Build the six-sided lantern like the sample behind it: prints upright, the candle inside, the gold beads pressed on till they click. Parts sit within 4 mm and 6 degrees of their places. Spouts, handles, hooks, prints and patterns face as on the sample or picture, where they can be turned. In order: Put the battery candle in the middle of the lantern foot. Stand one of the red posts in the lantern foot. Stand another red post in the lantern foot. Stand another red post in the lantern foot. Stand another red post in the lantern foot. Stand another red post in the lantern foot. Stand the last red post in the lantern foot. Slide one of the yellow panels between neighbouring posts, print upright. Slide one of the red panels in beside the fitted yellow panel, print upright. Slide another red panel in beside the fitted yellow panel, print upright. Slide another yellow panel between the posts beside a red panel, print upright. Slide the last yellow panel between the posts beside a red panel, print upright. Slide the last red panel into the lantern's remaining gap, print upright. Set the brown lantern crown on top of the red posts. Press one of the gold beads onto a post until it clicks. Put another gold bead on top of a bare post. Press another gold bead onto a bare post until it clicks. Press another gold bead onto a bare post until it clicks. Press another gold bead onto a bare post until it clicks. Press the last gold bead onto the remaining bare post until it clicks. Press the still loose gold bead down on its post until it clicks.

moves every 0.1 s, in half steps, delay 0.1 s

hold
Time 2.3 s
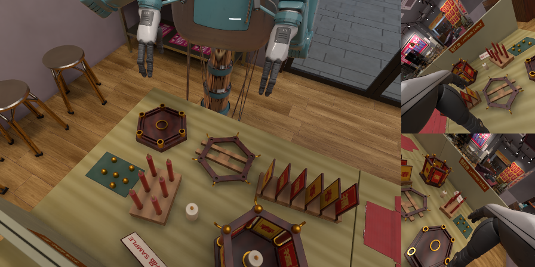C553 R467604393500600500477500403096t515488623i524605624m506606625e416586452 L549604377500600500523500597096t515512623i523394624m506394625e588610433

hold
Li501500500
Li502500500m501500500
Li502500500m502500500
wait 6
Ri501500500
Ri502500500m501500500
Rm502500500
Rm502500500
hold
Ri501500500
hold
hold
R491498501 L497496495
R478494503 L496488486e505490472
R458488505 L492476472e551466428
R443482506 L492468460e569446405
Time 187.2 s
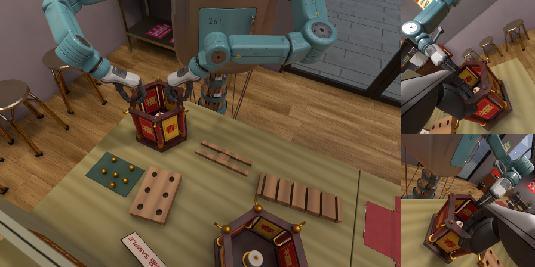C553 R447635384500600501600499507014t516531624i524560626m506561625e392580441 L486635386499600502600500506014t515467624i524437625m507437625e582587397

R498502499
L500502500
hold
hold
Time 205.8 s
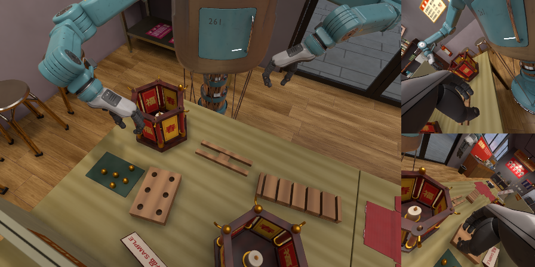C553 R450632347500600501596500472028t515525625i524569625m506569625e407593418 L565620392500600500600500505030t515475625i524431625m507431625e648578430

R474584464500502500500
R483592473
R490590484
R496572494
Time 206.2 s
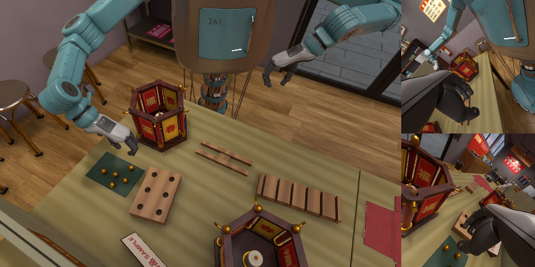C553 R446650341501600501595500470028t515525625i524569625m506569625e414600414 L565620392500600500600500505030t515475625i524431625m507431625e648578430

R498548499
R500524500
hold
hold
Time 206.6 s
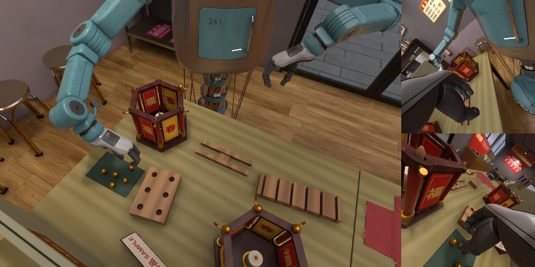C553 R445659340500600501595500470028t515525625i524569625m506569625e415602414 L565620392500600500600500505030t515475625i524431625m507431625e648578430

hold
hold
R501512498500502500500
R499526496497502501500
R499542497
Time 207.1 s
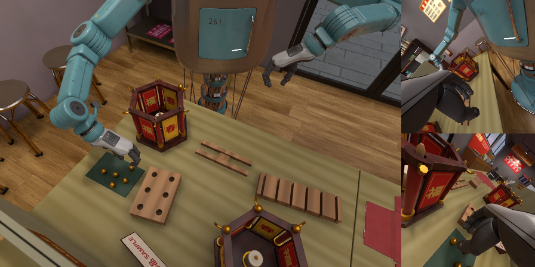C553 R445661340500600500595500469028t515525625i524569625m506569625e416603413 L565620392500600500600500505030t515475625i524431625m507431625e648578430

R499550497
R500546500
R500534500
R500516500
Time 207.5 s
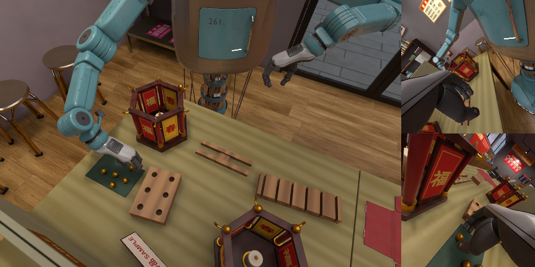C553 R445670339500600500595500469028t515525625i524569625m506569625e420606412 L565620392500600500600500505030t515475625i524431625m507431625e648578430

R500504500
hold
hold
R500500500
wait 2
Rt500506500i500496500m500495500
hold
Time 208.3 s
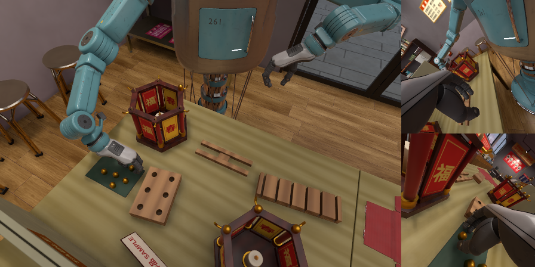C553 R445671339500600499595500469026t515527625i524568625m506568625e420607412 L565620392500600500600500505030t515475625i524431625m507431625e648578430

Rt500506500i500496500m500495500
Rt500506500i500496500m500495500
Rt500505500i500496500m500495500
Rt500505500i500495500m500495500
